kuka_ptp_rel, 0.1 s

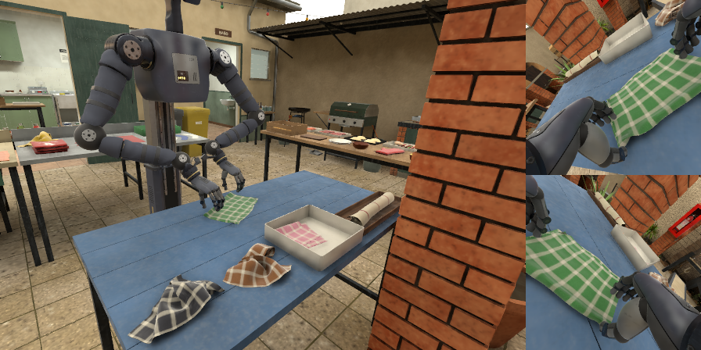R joints 2 32 -62 101 -18 -43 55, 341 -69 45, 8 4 -100, 90 42 9, 53, tips 15 13 124, 21 81 125, 4 81 125, -13 82 121, -28 84 109. L joints 26 34 -109 107 -21 -89 124, 261 131 43, 7 1 -100, -96 -27 -7, 53, tips 15 -13 124, 21 -81 125, 4 -81 125, -13 -82 121, -28 -83 109. Torso joints 923. Base. Camera 1105 -740 529, -57 75 -32, 79 62 4

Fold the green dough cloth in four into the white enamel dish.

R: PTP_REL {A1 -0.28, A2 0.25, A3 0.35, A4 1.86, A5 0.54, A6 -1.88, A7 0.10}
R: GRIP(53.8)
L: PTP_REL {A1 1.54, A2 1.03, A3 -1.35, A4 2.18, A5 0.17, A6 0.29, A7 -0.34}
L: GRIP(53.6)
